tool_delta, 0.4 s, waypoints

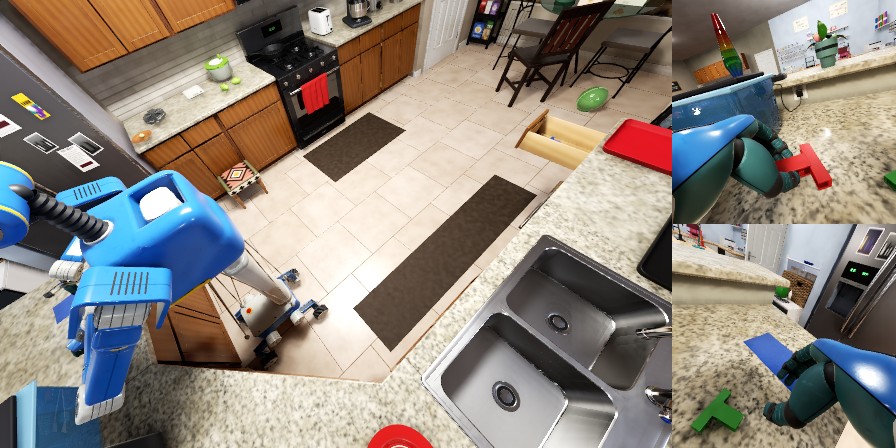R -1288 842 270, -14 92 -36, -93 0 36, 38, tips 15 20 124, 21 73 125, 4 74 125. L -1136 863 82, -51 86 -2, 30 21 93, 18, tips 15 -31 124, 21 -64 125, 4 -64 125. Base. Camera 1155, -13 84 54, 99 15 0

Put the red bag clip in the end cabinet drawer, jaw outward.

R507476529500500501501t500500500i500500500m500500500 L456481438491493536484t501492498i500507498m500503499 B500500500
